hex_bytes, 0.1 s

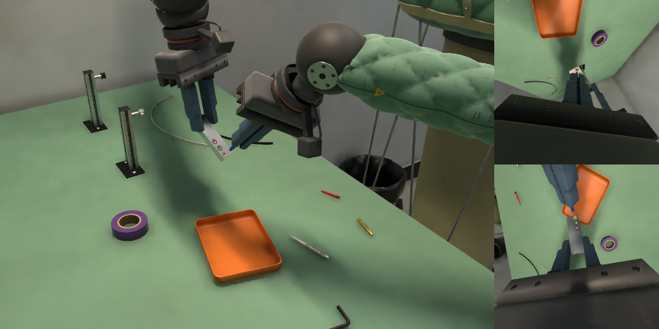R -71 367 731, 13 99 -9, -58 0 -81, 24. L -10 375 682, -54 75 38, -84 -48 -25, 3. Camera 563, 0 53 85, 100 1 0

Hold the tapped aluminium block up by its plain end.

7FF800800800800800FE8800800800800800800FFF
